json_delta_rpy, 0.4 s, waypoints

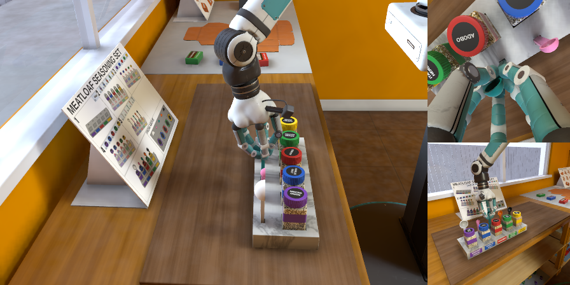R 526 348 125, -23 0 -97, 97 -2 -23, 6, tips 0 -12 147, 12 -4 149, 6 8 147, -7 9 148, -12 -4 149. Base. Camera 545 1164 660, 9 -84 -53, -100 -8 -4

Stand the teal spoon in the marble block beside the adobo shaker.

{"arm": {"position": {"x": -0.9, "y": 0.2, "z": -7.2}, "grip": 0.00, "thumb": {"thumb_x": 0.0, "thumb_y": 2.8, "thumb_z": -1.3}, "index": {"index_x": -10.5, "index_y": 4.8, "index_z": -5.8}, "middle": {"middle_x": -6.4, "middle_y": -8.7, "middle_z": -6.3}, "ring": {"ring_x": 6.2, "ring_y": -7.8, "ring_z": -5.2}, "little": {"little_x": 10.1, "little_y": 4.1, "little_z": -5.4}}}
